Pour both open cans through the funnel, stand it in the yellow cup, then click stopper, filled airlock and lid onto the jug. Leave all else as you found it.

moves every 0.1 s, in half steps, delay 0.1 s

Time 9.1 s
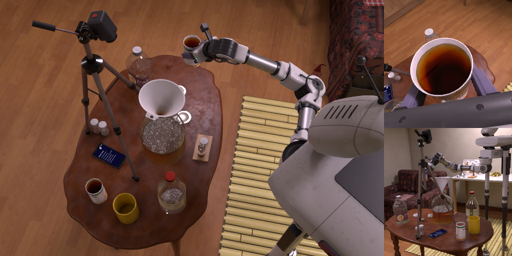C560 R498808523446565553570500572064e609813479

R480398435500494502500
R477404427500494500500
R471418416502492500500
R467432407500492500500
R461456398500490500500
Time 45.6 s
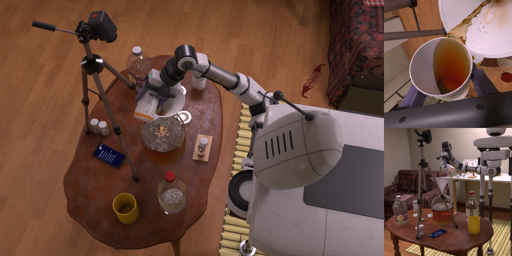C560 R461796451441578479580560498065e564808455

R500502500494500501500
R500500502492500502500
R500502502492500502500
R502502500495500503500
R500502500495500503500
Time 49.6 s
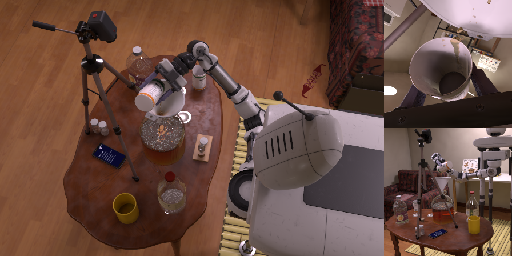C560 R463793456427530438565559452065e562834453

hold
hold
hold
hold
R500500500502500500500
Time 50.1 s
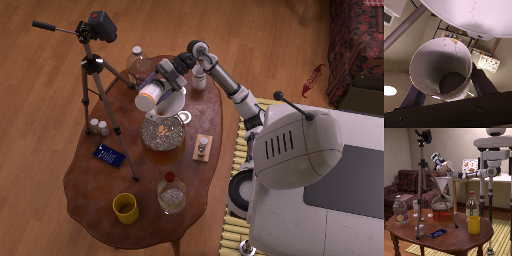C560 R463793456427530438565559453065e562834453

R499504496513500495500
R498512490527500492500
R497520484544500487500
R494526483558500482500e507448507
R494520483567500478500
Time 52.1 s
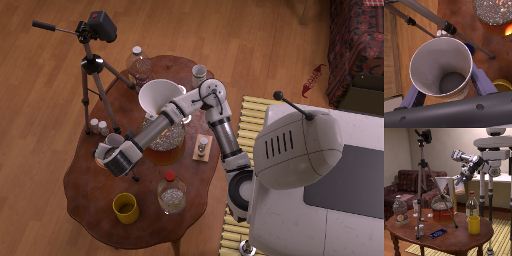C560 R428823418476575562589543483065e514774444

R442608467516524470500e360542423
R444614475514520469500e376556423
R447618482510514469500e396570432
R451622490506510470500e413568432
R456626497503506473500e426558429
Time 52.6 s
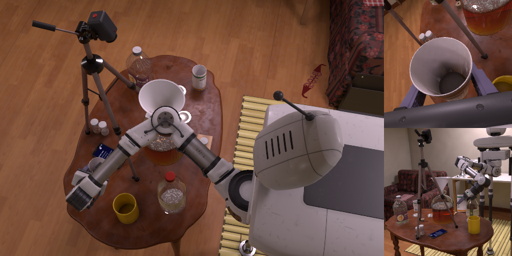C560 R413851411507568573593521471065e479785425

R462628502501504475500e437564433
R468628504500502480500e451584449
R475626507498500482500
R485610507497500486500
R493588504498498490500
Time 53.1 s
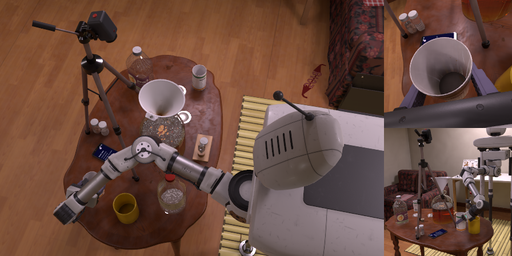C560 R405882412523564573595503468065e464803410

R498562502
R500546500
R500536502
R500532500
R500520500
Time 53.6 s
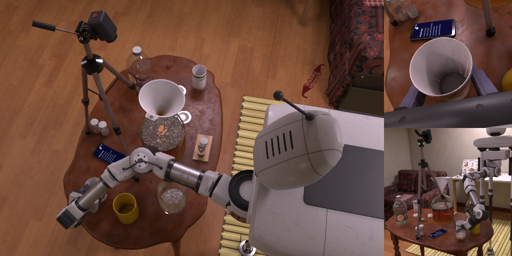C560 R405897413524564573595500468065e461815406

hold
hold
hold
R500500500500500500540
R500500500500500500540
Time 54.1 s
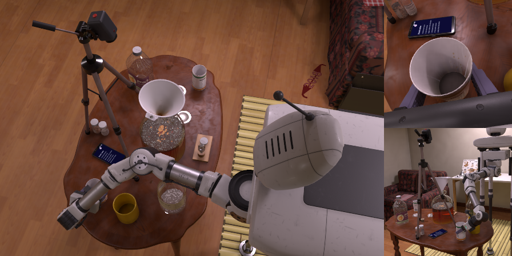C560 R405898412524564573595500469065e461816406

R500500500500500500540
R500500500500500500537
hold
hold
hold
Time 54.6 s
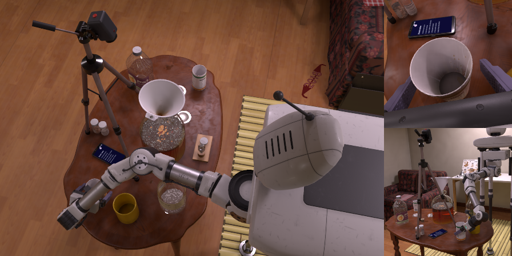C560 R405898412524564573595500469105e461816406

hold
hold
hold
hold
hold
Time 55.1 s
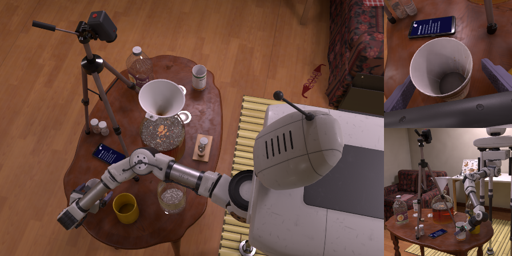C560 R405898412524564573595500469110e461816406

hold
hold
hold
R498480492
R495462485
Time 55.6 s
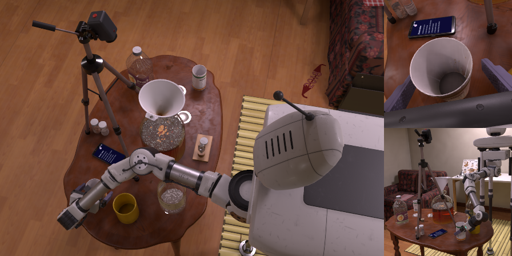C560 R405897412524564573595500469110e461816406

R493444475
R492438471
R490432471
R490432473500498500500
R491424475499484496500
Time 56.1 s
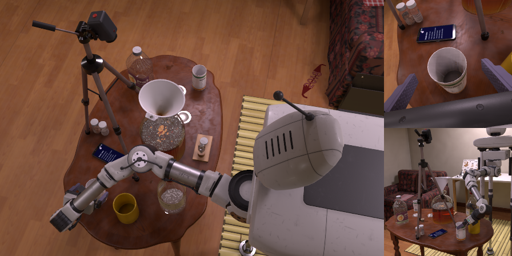C560 R403883406524564573595500469110e461808404

R492414479501468494500
R496402491500452492500
R502396500502442491500
R510396508502438489500
R517402511504438489500
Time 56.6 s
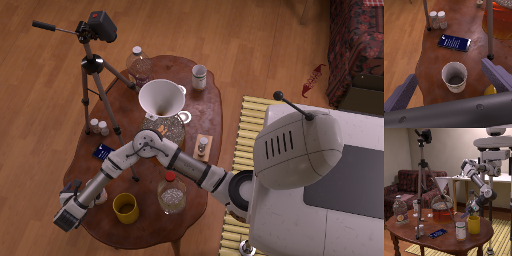C560 R402860403500563577600495504110e466790409

R521410514504438489500e578434572
R526416515504438491500e586468591
R530422518506438491500e593498603
R533424520507438493500e601512602
R539426519509438492500e609530602
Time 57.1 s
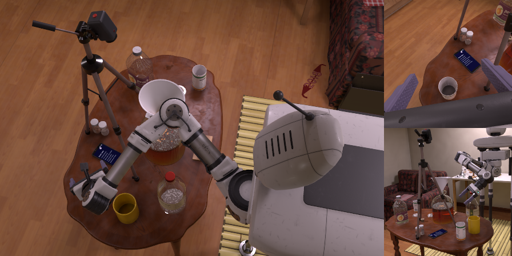C560 R408837407464562570582486555110e486776427

R541428520509438492500e616542597
R546432523509438494500e631530583
R550436524509438494500e646512566
R556438523511438496500
R560442522511436496500
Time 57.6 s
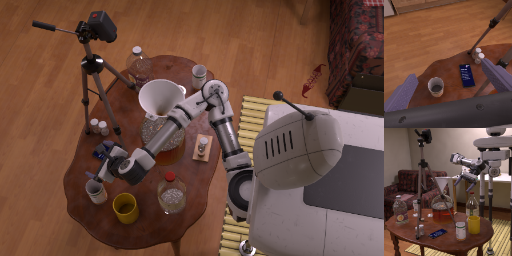C560 R419820412435560547541476588110e517781448

R564446524512436498500
R569448527512438498500
R575452527512438500500e661548500
R578454531515438501500
R585458536515438503500
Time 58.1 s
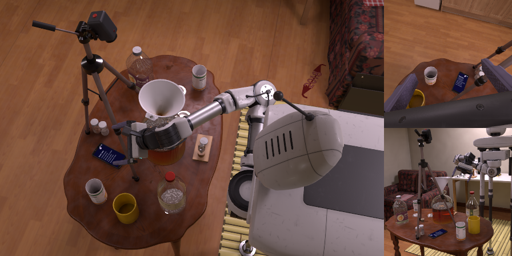C560 R437807418420558513490464593110e558789454

R590462539515438505500
R597468545514438507500
R604476550516440507500e556634482
R610486559516444509500
R612496567516448509500
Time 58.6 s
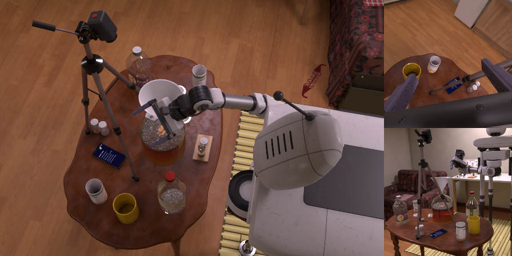C560 R462799428419555480449449569110e583814449

R608508578517454511500
R602518587517462511500
R591530596515472511500
R582538602512480510500
R570544602509486506500
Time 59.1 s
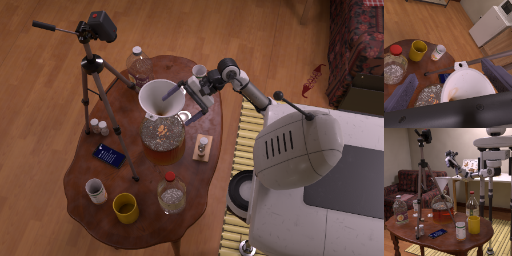C560 R490803450423550462437433539110e589839441

R559542596507492505500e506520489
R540536575505496503500
R527526552
R512516526500498498500
hold
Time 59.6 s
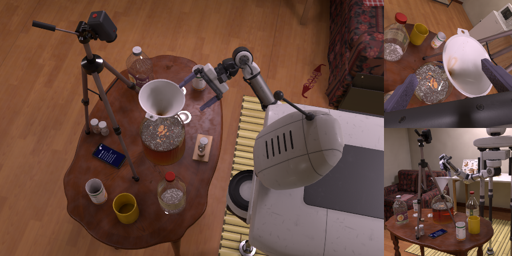C560 R500810466423550461438430534110e589842440

R498502502
R500502500500500500500
hold
hold
R488510492500500502460
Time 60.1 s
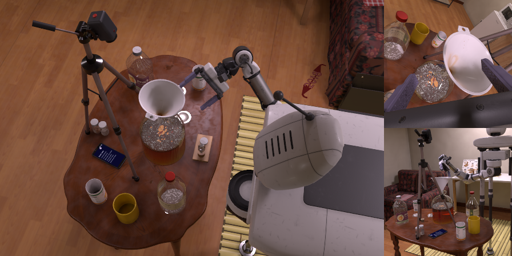C560 R500811467423550460437430534110e589842440

R478522484500500502460
R465532479500500502460
R459530478502500502500
R461526479500500502460
R470520482500500502460
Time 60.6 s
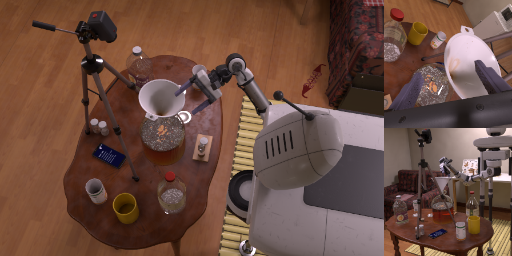C560 R492816463422549460438429533081e587847439

R477516486500500500466
R482512490
R489508494
hold
hold
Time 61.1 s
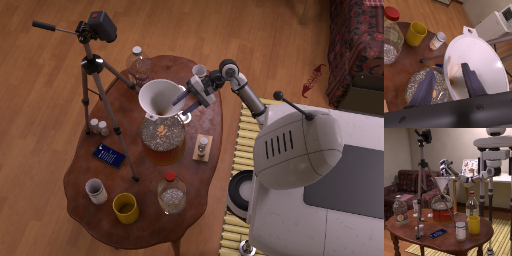C560 R488820460422549460438429533040e585850439

hold
hold
hold
R500500500500500500460
hold
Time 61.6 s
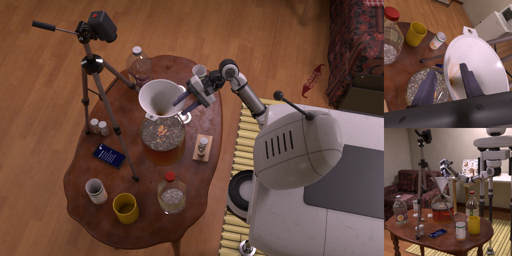C560 R488820460422549460438429533040e585850438

hold
hold
hold
hold
hold
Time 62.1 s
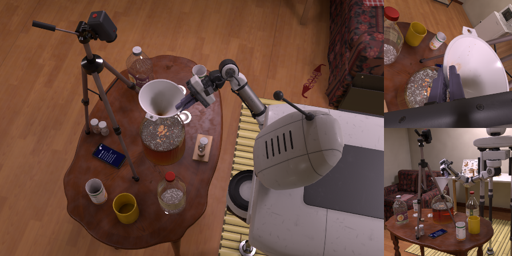C560 R488819460422549461438428533006e585850438

hold
hold
hold
R502482500499500496500
R502462500500500492500
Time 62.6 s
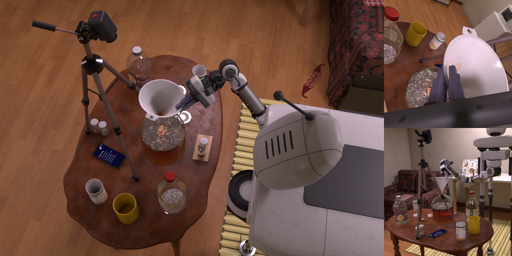C560 R488819460422549461439428533006e585850438

R498440500503500487500
R494430501503500485500
R488420500503502485500e491408535
R485422499502502489500e488412529
R487432497501500494500
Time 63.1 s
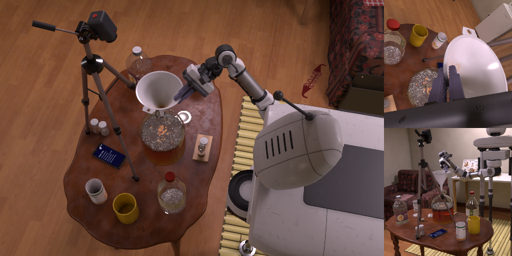C560 R486803460428558462431436532006e583834446

R491448498
R496472501
hold
R500498500
hold
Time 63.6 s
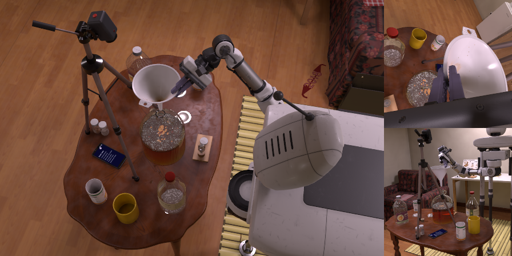C560 R485794460429559461429437532006e581823449

R500500500
R496500493500502500500
R487498478500504500500
R475494456500506502500
R464492436500510502500
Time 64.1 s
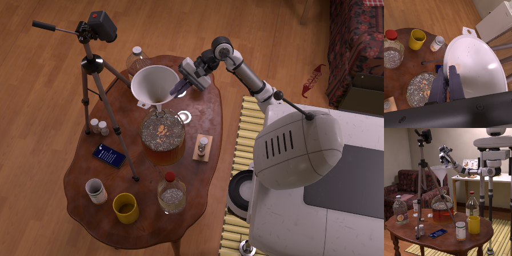C560 R483794457429560463430437533006e581823449

R452492416500514502500
R439492400500522500500e502470502
R425494393500528500500e499450504
R417498393500534502500
R409508396500538502500
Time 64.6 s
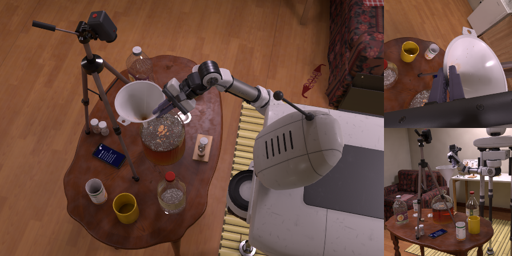C560 R468792435424560476437437545006e581817449

R405516403500542502500
R402528412500548502500
R402542420500554502500
R407556427500558502500e370364494
R417564435502560502500e321414502
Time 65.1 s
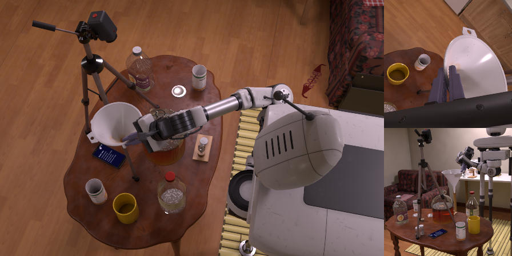C560 R443799413420560509460437566006e570788450

R433572444502560502500e290466500
R455580448502562502500e279502488
R479586447502562502500e289512466
R502590442502558502500e311502443
R520586447502550502500e347494433
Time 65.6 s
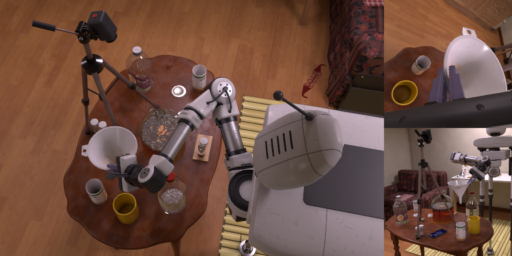C560 R431819399435560547498436577006e522779449

R529574453502538502500e384486434
R531560463502526500500e418494447
R525542472500518500500
R517528482
R507512493500504498500
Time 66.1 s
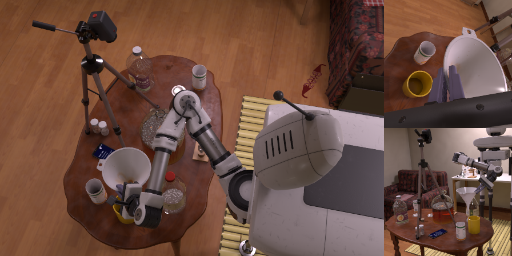C560 R437835388449558563519436574006e494778435

hold
hold
R500500500
R497500496
R486500482
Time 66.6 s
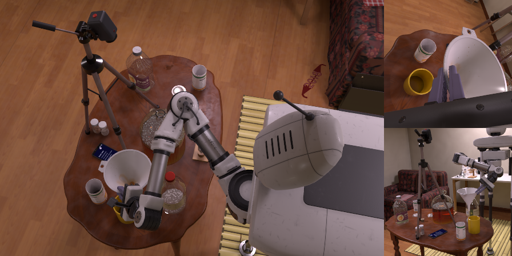C560 R438836388450559564518436574006e493779434

R473504467
R462520453
R459540449502500502500
R470562461e446522456
R485580479e461510461
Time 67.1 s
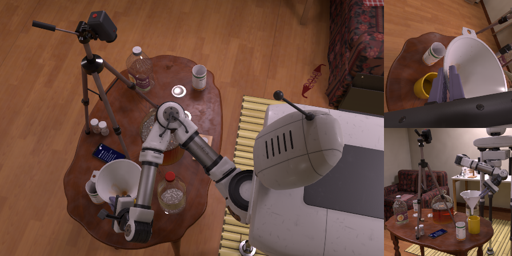C560 R430841379450558564519435574006e482781427

R494588493e470518473
R500586498e472534483
R500576500e478538492
R502560500
R502544500e486520493
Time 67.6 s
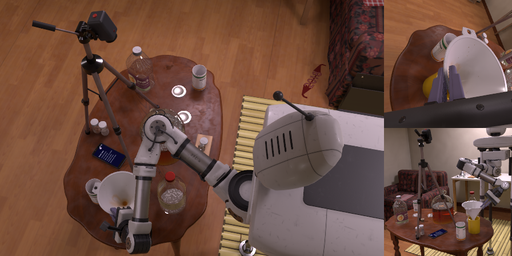C560 R428861377450558564519435573006e474788420

R502534500e489504488
R500530500e491494486
R500526500500500498500e491498486
R500516500e494498491
hold
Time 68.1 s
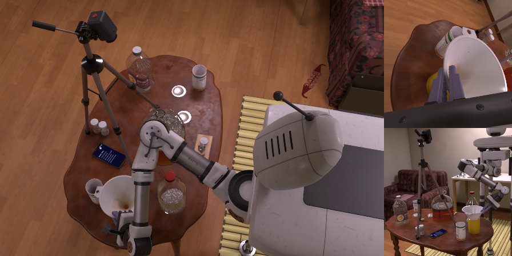C560 R428869377450558564519435574006e471790417

hold
hold
hold
R500500500500500500540
R500500500500500500540
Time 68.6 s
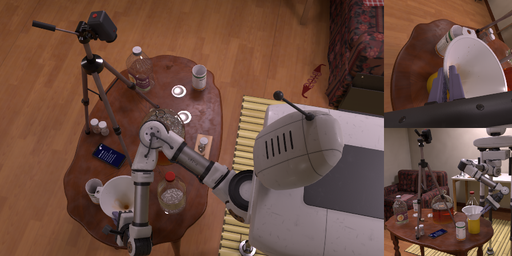C560 R428870377450558564518435574006e471790416

R500500500500500500540
R500500502500500500540
R500500502500500500529
R500500500
hold
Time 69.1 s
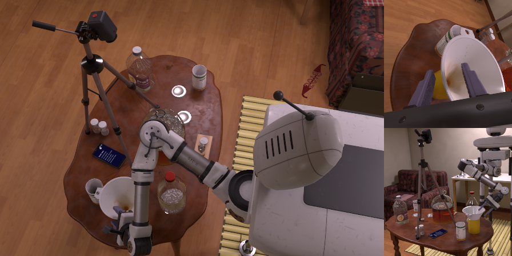C560 R429870377450558564518435574046e471790417

hold
hold
hold
R510488488
R519474476
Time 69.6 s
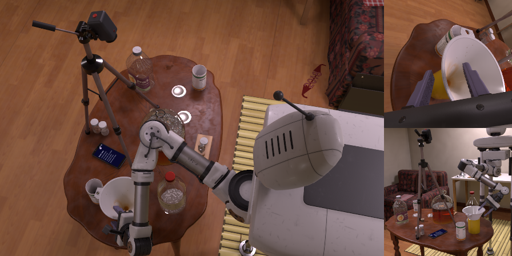C560 R429869376450558564518435574050e470790416

R529460461
R532456459
R536454456e491472467
R528450459498498502500e497460468
R500438471491488508500
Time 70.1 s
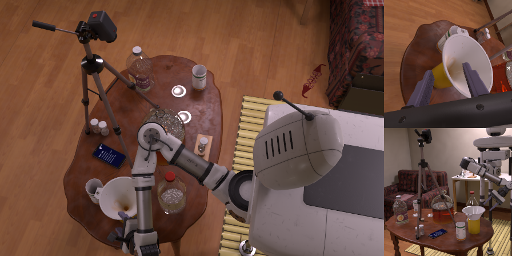C560 R436860367450559564518435574050e469786412

R467426490484478513500
R439418512477468515500e583476603
R426410527468462515500e609524645
R432408538462456514500e636570666
R449406541462452512500e656576654
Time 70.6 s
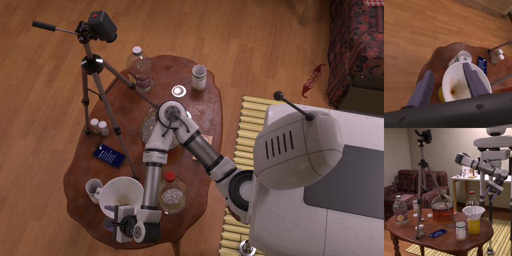C560 R425840368431562538506452587050e483779426

R476412540461448508500e666574623
R499418535462446502500e662572593
R521426530462446495500e647574568
R533430530464446493500e621576544
R541434532469448490500e592572528
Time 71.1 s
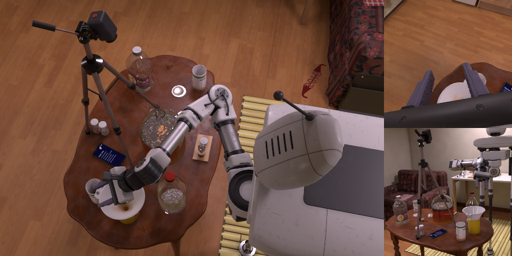C560 R424820377425564485466482592050e521796454

R544440534475452489500
R536452527482464490500
R527466521488476492500
R515482511495486495500
R505494505498494498500
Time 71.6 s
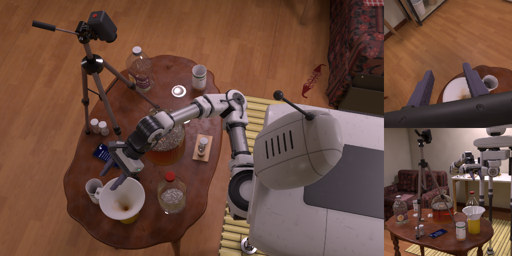C560 R433807384440564453438499579050e535809458

hold
hold
hold
B500500499
B500497493
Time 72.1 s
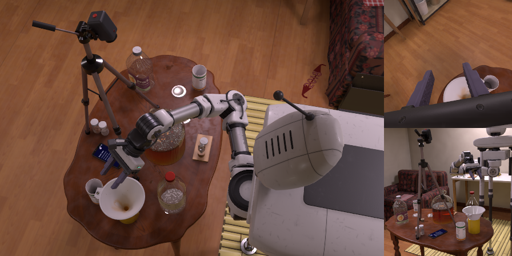C560 R433807384440564452437500578050e535810458

B501493483
B502487469
B503482456
B503478445
B503474436
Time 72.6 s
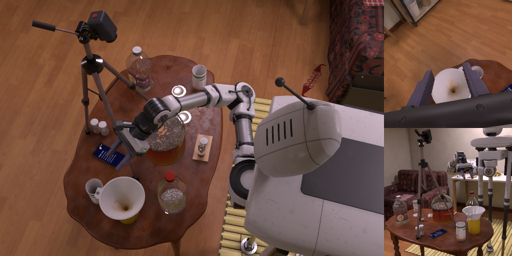C560 R437807406436564458445500583050e543810467

B503471428
B503469423
B503468420
B503467420
B503468421
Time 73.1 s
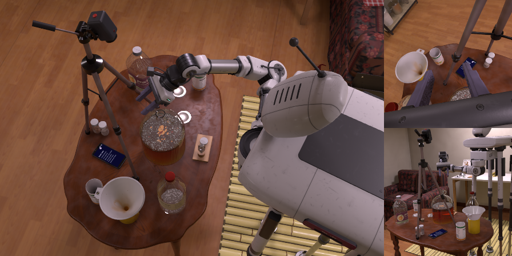C560 R457807461427564475468500595050e574810492

B503470425
B503473431
B503476440
B503480451
B502485463
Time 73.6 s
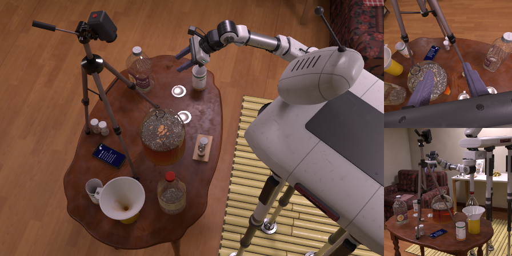C560 R491807509423564494493500600050e616810511

B502490475
B501496488
hold
hold
hold
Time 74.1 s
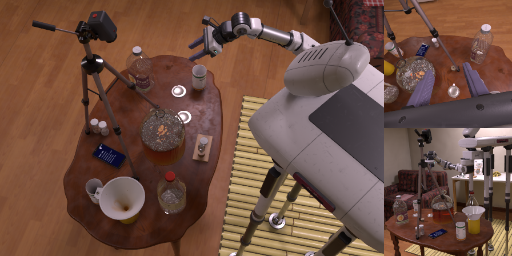C560 R498807516423564498497500600050e624810512

hold
hold
hold
hold
R492516502500496500500
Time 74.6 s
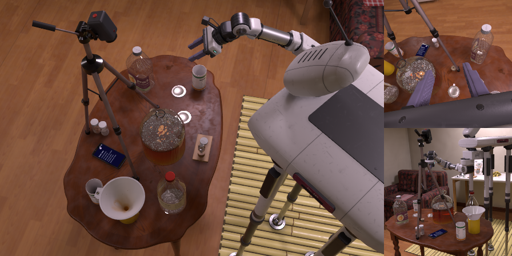C560 R498807516423564498497500600050e623810512

R480538504500490500500
R466564505500480502500
R456584507500472502500
R448602507498464502500
R444614505498458502500
